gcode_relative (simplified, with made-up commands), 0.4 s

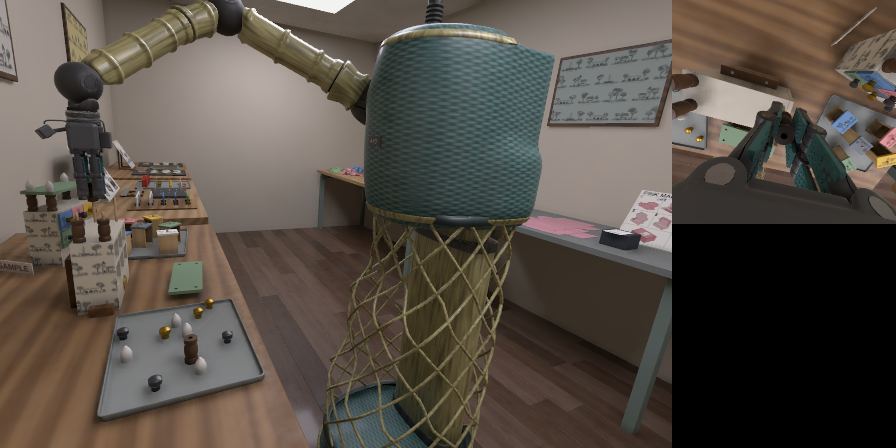R 860 -185 239, 0 -1 -100, -3 -100 2, 16. Base. Camera 719 800 394, -45 -86 -25, -89 45 6

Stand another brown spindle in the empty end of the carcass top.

G91 G1 X0.0 Y0.6 Z-8.2 A0.0 B0.0 C0.0 S0.2
